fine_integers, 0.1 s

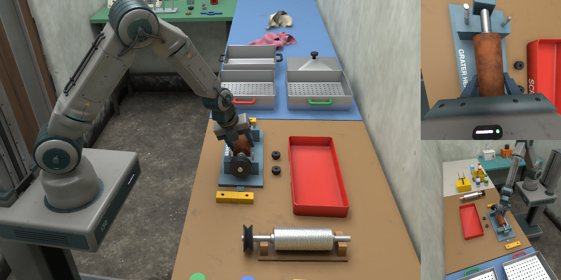R 494 327 912, 29 28 -91, 94 8 32, 55. Camera 646 -730 1647, -20 81 -55, 98 20 -5
49434,32733,91229,20116,22826,6406,5538

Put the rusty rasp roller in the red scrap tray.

49400,32749,93329,20124,22831,6400,4526
